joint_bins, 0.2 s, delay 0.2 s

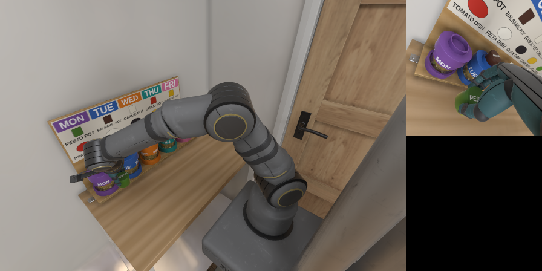R joints -51 27 -15 92 -35 54 90, 492 232 1017, -1 0 -100, 85 -53 0, 31, tips 13 17 104, 18 58 105, 3 63 105. Torso joints 586. Base. Camera 2 372 1486, 53 -62 -58, -77 -64 -2

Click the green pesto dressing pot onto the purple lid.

146 162 134 64 140 146 101 48 128 128 128 128 128 128 128 128 128 128 128 128 128
